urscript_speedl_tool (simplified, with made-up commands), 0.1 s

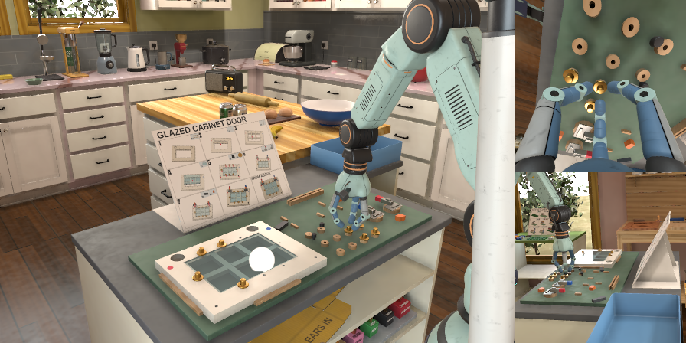R 252 536 1029, -1 100 0, -55 -1 84, 26, tips 0 -21 147, 18 10 147, -18 10 146. Base. Camera 586, 0 35 94, 100 0 0

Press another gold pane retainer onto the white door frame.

speedl(in_tool([0.001, 0.002, 0.014, 0.00, 0.00, 0.00]), a=5)
rq_move(227)
set_thumb([0.000, 0.000, 0.000])
set_index([0.000, 0.000, 0.000])
set_middle([0.000, 0.000, 0.000])
set_base([0.000, 0.000, 0.00])
